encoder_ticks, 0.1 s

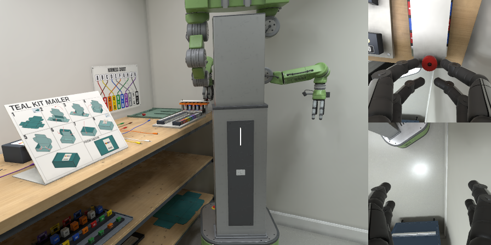R joints 98 -44 66 77 138 122 67, 40 -479 37, 0 0 -100, 89 -46 0, 126, tips 18 -74 147, 18 74 147, -18 74 147, -18 -74 147. L joints -10 -29 63 80 61 -149 -129, 412 138 110, 1 0 -100, 94 -34 1, 34, tips 19 25 146, 18 -25 147, -18 -16 146, -18 16 146. Torso joints 815. Base. Camera -1508 200 370, 97 6 -22, 5 -100 -5
3165,1543,2798,2925,3614,3442,2811,126,18,-74,147,18,74,147,-18,74,147,-18,-74,147,1934,1715,2763,2956,2740,358,581,34,19,25,146,18,-25,147,-18,-16,146,-18,16,146,815,0,0,2048

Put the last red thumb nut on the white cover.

3165,1543,2798,2925,3613,3442,2811,126,18,-74,147,18,74,147,-18,74,147,-18,-74,147,1934,1714,2764,2957,2741,357,582,35,18,24,146,18,-24,146,-18,-23,146,-18,24,146,815,0,0,2048
